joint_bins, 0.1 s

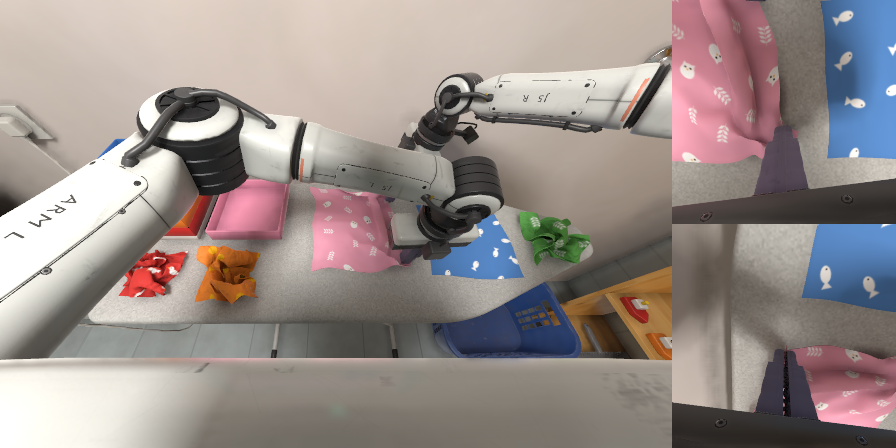R joints 99 33 -115 80 -66 62 -51, 539 -141 911, 0 26 -97, -100 0 0, 3. L joints 89 -16 -101 80 -97 81 -79, 368 -156 894, 15 1 -99, 5 -100 0, 0. Torso joints 387. Base. Head 0 55. Camera 142 1 1345, 57 0 -82, 0 -100 0

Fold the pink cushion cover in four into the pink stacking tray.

128 127 128 127 128 128 128 69 128 128 128 128 128 128 128 0 128 128 128 128 128 128
